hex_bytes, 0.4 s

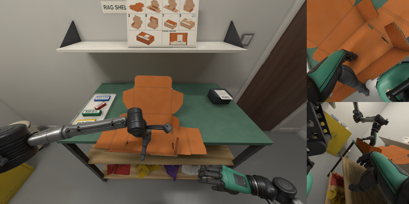R 230 538 115, -57 81 15, -78 -59 23, 70, tips 15 4 124, 21 89 126, 4 89 126, -13 90 122, -28 92 108. L -35 461 234, -4 94 -35, -14 -35 -93, 96, tips 15 14 122, 21 -106 124, 4 -106 125, -12 -107 121, -28 -105 102. Base. Head 0 33. Camera 1321, 0 63 77, 100 0 0

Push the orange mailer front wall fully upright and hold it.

7636D3A0866D7C985D44D80080080080080080080080080080080080080080080086E7538427F681B7B30007F97F3800800800800800800800800800800800800800800800800800800
